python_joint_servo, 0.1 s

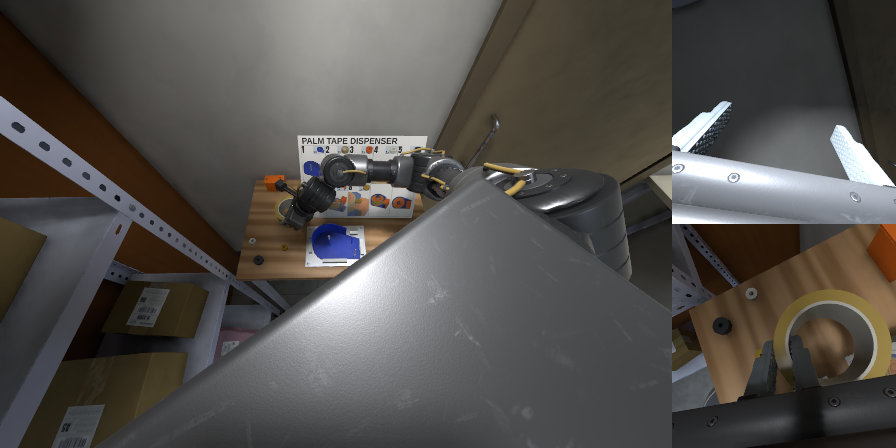R joints 40 36 -61 110 -53 -44 -96, 509 -130 119, 44 38 -82, 66 -75 0, 17. L joints 148 -10 -73 51 -39 8 93, 426 -268 1018, 45 -89 -2, -72 -35 -60, 110. Torso joints 920. Base. Head -36 60. Camera 104 -40 749, 41 -29 -87, -59 -81 0
right.servo_j([0.704, 0.635, -1.062, 1.915, -0.933, -0.761, -1.670])
right.gripper.move(0.017)
left.servo_j([2.584, -0.174, -1.268, 0.894, -0.679, 0.137, 1.628])
left.gripper.move(0.110)
torso.move(0.920)
base.move(0.000, 0.000, 0.000)
head.move(-0.627, 1.046)

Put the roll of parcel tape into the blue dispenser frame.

right.servo_j([0.677, 0.740, -1.056, 2.092, -0.984, -0.748, -1.613])
right.gripper.move(0.000)
left.servo_j([2.584, -0.174, -1.268, 0.896, -0.680, 0.136, 1.629])
